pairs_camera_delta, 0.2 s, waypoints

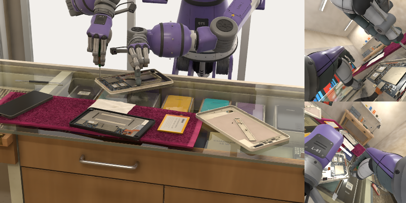R -158 -124 1494, -12 95 28, -13 27 -95, 1, tips 16 39 124, 24 54 126, 6 55 125, -10 40 60. L -42 -74 1432, 12 89 -44, 0 44 90, 45, tips 15 -7 121, 15 -90 124, 6 -44 74, -10 -40 66. Camera 538, 2 -92 -39

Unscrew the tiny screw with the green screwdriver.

R: position x=-3 y=+1 z=+0 rotation rx=+0.9 ry=-40.8 rz=-17.8 grip=-1 thumb thumb_x=+0 thumb_y=+7 thumb_z=-2 index index_x=-1 index_y=-5 index_z=-2 middle middle_x=+0 middle_y=-2 middle_z=-1 ring ring_x=+0 ring_y=+1 ring_z=-3 | L: position x=+0 y=+0 z=+0 rotation rx=-0.1 ry=+0.0 rz=+0.0 grip=+2 thumb thumb_x=+0 thumb_y=+3 thumb_z=+2 middle middle_x=+0 middle_y=+0 middle_z=+0 ring ring_x=+0 ring_y=+0 ring_z=+0
